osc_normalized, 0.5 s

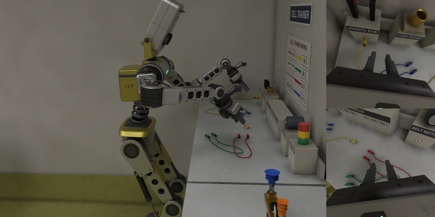R 460 -247 124, 50 45 -74, 66 -75 0, 28. L 552 414 113, 63 -7 -77, -11 -99 0, 28. Base. Camera 353 -1710 600, -15 95 -27, 99 14 -5

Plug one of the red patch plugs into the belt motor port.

[0.123, 0.201, -0.166, -0.072, 0.065, 0.542, 0.49, -0.447, -0.498, 0.154, -0.018, -0.114, -0.237, 0.50, 0.000, 0.000, 0.000]
